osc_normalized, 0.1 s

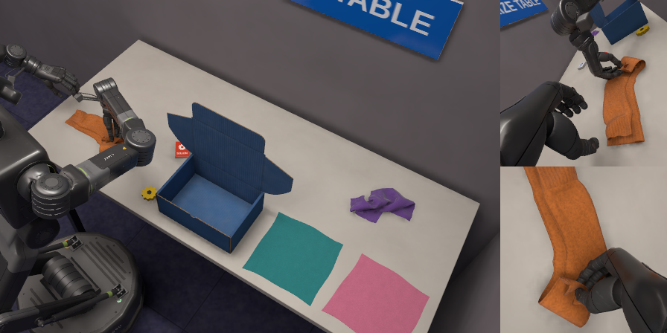R 382 93 833, -41 -46 -78, 52 59 -62, 0, tips 16 41 123, 21 57 125, 4 56 124, -13 52 122, -28 55 109. L 362 328 908, 20 -28 -94, -53 78 -34, 50, tips 15 -14 125, 21 -79 125, 4 -80 125, -12 -80 122, -27 -82 109. Base. Camera -155 -1068 2297, 45 39 -81, 69 -72 4

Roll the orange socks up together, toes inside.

[0.021, 0.023, -0.006, 0.000, 0.000, 0.000, 1.00, 0.000, 0.000, 0.000, 0.000, 0.000, 0.000, 0.000, 0.000, 0.000, 0.000, 0.000, 0.000, 0.000, 0.000, 0.000, -0.001, -0.002, 0.001, 0.000, 0.000, 0.000, -0.05, 0.000, 0.000, 0.000, 0.000, 0.000, 0.000, 0.000, 0.000, 0.000, 0.000, 0.000, 0.000, 0.000, 0.000, 0.000, 0.000, 0.000, 0.000]
